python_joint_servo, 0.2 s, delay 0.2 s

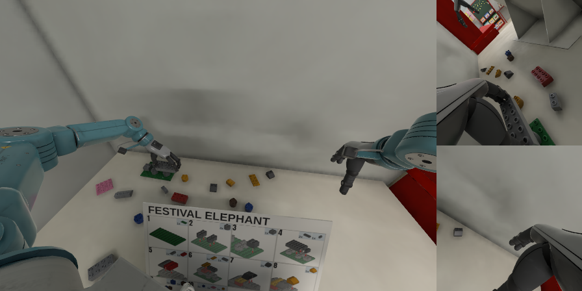R joints 99 47 -86 115 -121 81 -110, 525 -178 260, 0 0 -100, 100 0 0, 96, tips 15 -12 123, 21 106 124, 4 106 125. L joints 78 69 -92 69 132 -65 -93, 464 432 78, 0 -1 -100, -24 97 -1, 90, tips 15 3 125, 24 -102 125, 7 -102 126. Torso joints 302. Base. Camera 148 34 587, 70 30 -65, 40 -92 0
right.servo_j([1.735, 0.818, -1.496, 2.014, -2.111, 1.416, -1.919])
right.gripper.move(0.096)
right.move_thumb(0.015, -0.012, 0.123)
right.move_index(0.021, 0.106, 0.124)
right.move_middle(0.004, 0.106, 0.125)
left.servo_j([1.357, 1.200, -1.608, 1.205, 2.297, -1.126, -1.623])
left.gripper.move(0.090)
left.move_thumb(0.015, 0.003, 0.125)
left.move_index(0.024, -0.102, 0.125)
left.move_middle(0.007, -0.102, 0.126)
torso.move(0.302)
base.move(0.000, 0.000, 0.000)

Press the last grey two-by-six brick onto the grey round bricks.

left.servo_j([1.329, 1.154, -1.580, 0.972, 2.334, -1.269, -1.789])
left.gripper.move(0.075)
left.move_thumb(0.017, -0.034, 0.123)
left.move_index(0.022, -0.079, 0.128)
left.move_middle(0.006, -0.084, 0.126)
